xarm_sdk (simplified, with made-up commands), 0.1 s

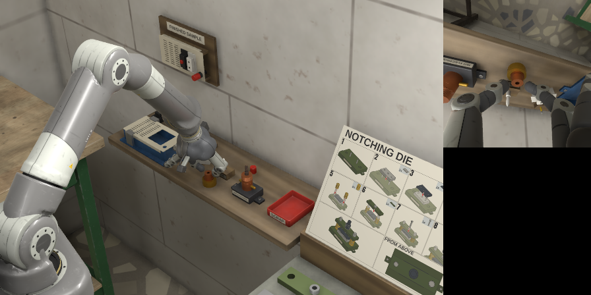R 674 320 57, 32 19 -93, -46 89 2, 28, tips 0 -27 176, 30 121 160, 0 24 178, -30 123 159. Base. Camera -141 -1206 1350, 40 71 -58, 84 -53 -6
arm.set_servo_cartesian([674.4, 320.5, 57.2, 178.6, 21.7, -153.0])
arm.set_gripper_position(155)
arm.move_thumb(0.0, -26.6, 175.6)
arm.move_index(30.3, 120.9, 160.5)
arm.move_middle(0.0, 24.4, 178.0)
arm.move_ring(-30.3, 122.6, 158.7)
base.move(0.0, 0.0, 0.0)

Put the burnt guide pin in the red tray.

arm.set_servo_cartesian([678.0, 313.6, 94.4, 178.1, 21.5, -154.5])
arm.set_gripper_position(114)
arm.move_thumb(0.0, -24.2, 175.6)
arm.move_index(30.3, 124.4, 157.2)
arm.move_middle(0.0, 20.0, 177.5)
arm.move_ring(-30.3, 124.4, 157.0)
base.move(-0.2, 0.0, 0.0)
